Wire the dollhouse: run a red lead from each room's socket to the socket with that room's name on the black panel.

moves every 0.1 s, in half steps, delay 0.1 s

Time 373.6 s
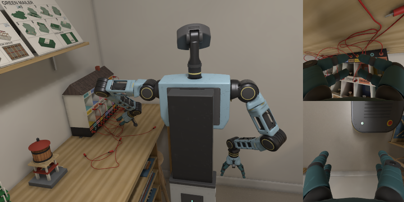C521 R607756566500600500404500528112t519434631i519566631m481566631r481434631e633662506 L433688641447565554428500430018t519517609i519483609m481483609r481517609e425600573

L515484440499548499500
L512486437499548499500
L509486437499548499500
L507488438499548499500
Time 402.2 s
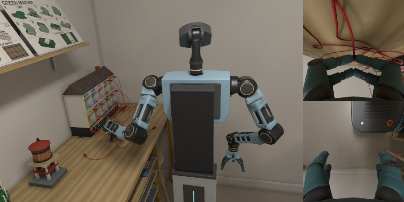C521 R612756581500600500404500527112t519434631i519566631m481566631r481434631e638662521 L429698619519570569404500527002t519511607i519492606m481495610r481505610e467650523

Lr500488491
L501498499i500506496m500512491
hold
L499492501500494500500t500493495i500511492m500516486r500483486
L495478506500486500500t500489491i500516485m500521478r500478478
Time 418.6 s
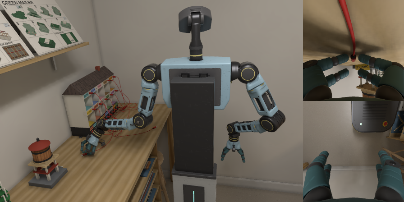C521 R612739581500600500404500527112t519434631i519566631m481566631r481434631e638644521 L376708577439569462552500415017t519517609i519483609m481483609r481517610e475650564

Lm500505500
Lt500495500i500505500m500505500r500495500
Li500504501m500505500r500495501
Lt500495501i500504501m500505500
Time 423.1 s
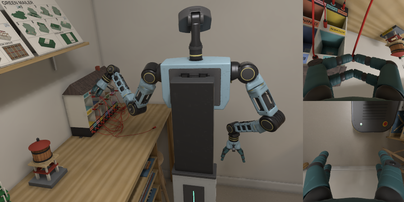C521 R611739581500600500404500527112t519434631i519566631m481566631r481434631e638644521 L392630632429570488516499401002t519508609i519491609m481495607r481504607e467640592

L536428608501520501500t500489491i500516486m500512490r500488489e528442590
L536434611501520501500e512442572
L534440612501520501500t500488490i500518484m500514488r500486487
L534448615503522500500t500487489i500519482m500515486r500484485
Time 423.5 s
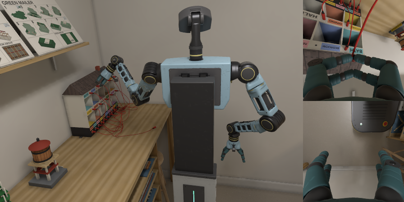C521 R612739581500600500404500527112t519434631i519566631m481566631r481434631e638644521 L398618651428570495506499400002t519508609i519490609m481495607r481505607e472631609

L535460621501524499500t500486487i500521479m500517483r500483483
L535472623501524499500
L533490625501526501500
L530508622501528501500
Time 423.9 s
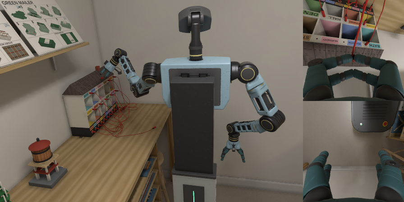C521 R611739581500600500404500527112t519434631i519566631m481566631r481434631e638644521 L403610671429570504494499400002t519508609i519491609m481495607r481504607e472620618

L524528608503528500500
L518542591503526500500
L510546565503520500500
L507540542503516500500
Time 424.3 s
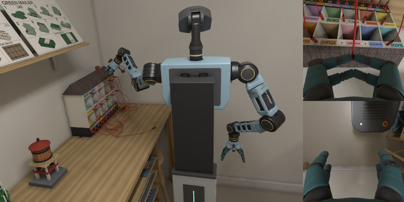C521 R612739581500600500404500527112t519434631i519566631m481566631r481434631e638644521 L407613690430570514480499402002t519508609i519491609m481495607r481504607e474613623

L503526520
L502514507
Lt500488490i500518484m500514488r500486487
Lt500490492i500515488m500510491r500489491
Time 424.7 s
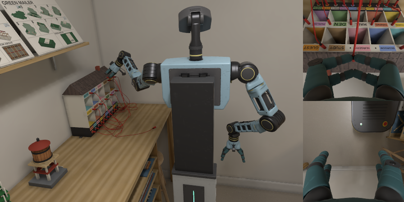C521 R611739581500600500404500527112t519434631i519566631m481566631r481434631e638644521 L407618696431569519473500404002t519508609i519491609m481495607r481504607e474613623

Lt500493495i500511492m500507495r500493495
hold
Lr500492494
hold
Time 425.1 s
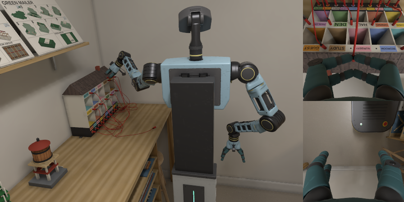C521 R612739581500600500404500527112t519434631i519566631m481566631r481434631e638644521 L407619696431570519473500404002t519508609i519490609m481494607r481505608e474613623

L503496494
hold
hold
hold
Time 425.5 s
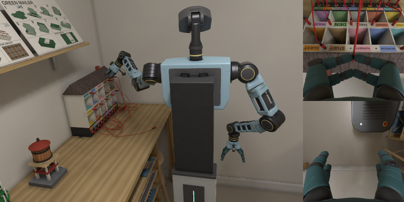C521 R612739581500600500404500527112t519434631i519566631m481566631r481434631e638644521 L408619696431570519473500404002t519508609i519490609m481494608r481505608e474614623

hold
hold
hold
hold
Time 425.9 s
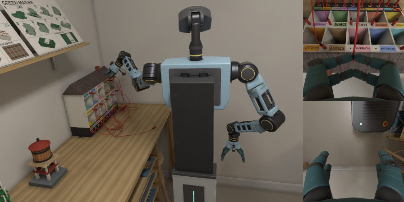C521 R612739581500600500404500527112t519434631i519566631m481566631r481434631e638644521 L408619696431570519473500404002t519508609i519490609m481494608r481505608e474614623

hold
hold
hold
hold
L496520502500502500500
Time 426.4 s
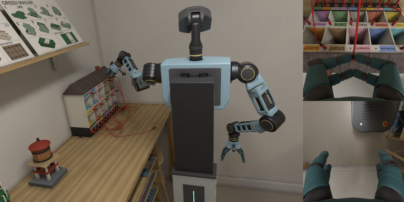C521 R612739581500600500404500527112t519434631i519566631m481566631r481434631e638644521 L408619696431570519473500404002t519508609i519490609m481494608r481505608e474614623

L489542506
L481560512499504499500
L475560515500506497500
L472550518t500491494i500513490m500510492r500490492
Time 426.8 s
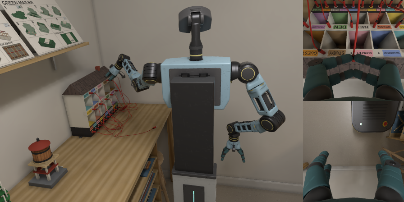C521 R612739581500600500404500527112t519434631i519566631m481566631r481434631e638644521 L406625698431570520472499404002t519508609i519490609m481494608r481505608e474615622

L472536515501506499500t500490492i500515487m500512490r500488489
L476522511t500489491i500517485m500514488r500486487
L482512505t500488489i500519483m500515486r500485485
L489504503r500485486
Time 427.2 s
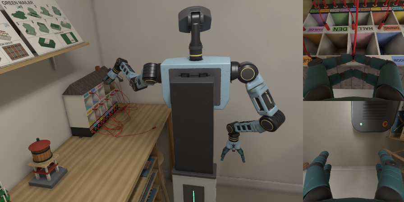C521 R611739581500600500404500527112t519434631i519566631m481566631r481434631e638644521 L401632701433571522469500405002t519508609i519490609m481495607r481505608e471613622

L493500502t500490493i500515488m500511491r500489491
L492498500t500493495i500512492m500507495r500492494
L489498500
L486498500i500512491m500508494
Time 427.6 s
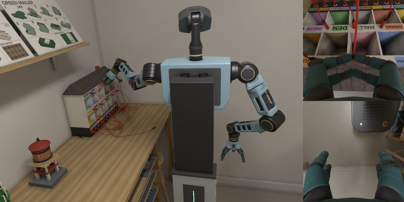C521 R612739581500600500404500527112t519434631i519566631m481566631r481434631e638644521 L399633701433570522469500405002t519508609i519490610m481495608r481505608e470611622

L486498500
L486496500
L486498500t500492494i500513490m500509493r500491492
Lt500490492i500515488m500511490r500489490
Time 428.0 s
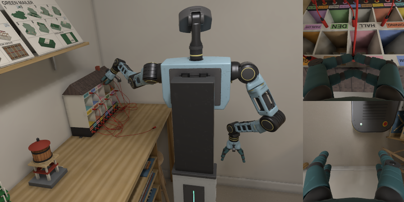C521 R612739581500600500404500527112t519434631i519566631m481566631r481434631e638644521 L397632702433571522469500405002t519508609i519491610m481495608r481505608e468609623

Lt500489491i500517485m500513488r500487488
Lt500488490i500518483m500515486r500485486
L494500497t500487488i500520481m500516485r500484484
Lt500486487i500521478m500517483r500482482
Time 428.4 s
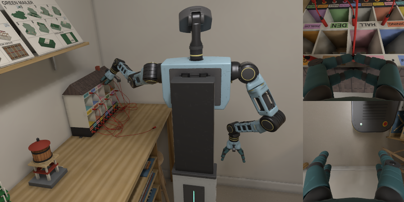C521 R612739581500600500404500527112t519434631i519566631m481566631r481434631e638644521 L396633702433571522469500405001t519508609i519490610m481495607r481505608e468607623

hold
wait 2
L494498497505500510500t500484485i500523475m500519480r500481479
L494496497506500520500t500484484i500524474m500519479r500480478
L494494497509500528500
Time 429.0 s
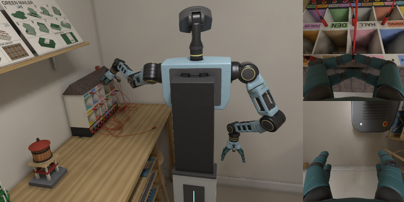C521 R612739581500600500404500527112t519434631i519566631m481566631r481434631e638644521 L396632702432570522469500405001t519508609i519490610m481495607r481504607e468608623

L491494497511500529500i500524473
L489498498509500522500
L483500498505500513500
L477502498
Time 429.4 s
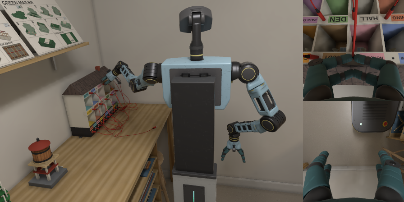C521 R612739581500600500404500527112t519434631i519566631m481566631r481434631e638644521 L396632702423558526468500405001t519508608i519490610m481495607r481504607e469616620

L474504498
L472504498
L470504499
L470502499
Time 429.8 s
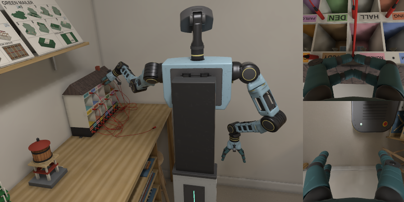C521 R612739581500600500404500528112t519434631i519566631m481566631r481434631e638644521 L396632702422557526468500405001t519508608i519490610m481495607r481504607e469615619

L477502498
L480500498
R496498499
hold
